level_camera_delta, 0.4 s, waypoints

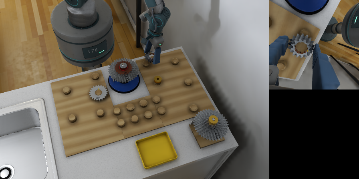R 73 1099 958, -18 98 4, -48 -13 87, 73. Base. Camera 1160, 0 84 55, 100 0 0

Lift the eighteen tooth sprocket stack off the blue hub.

R470522484500500500495 B501500500
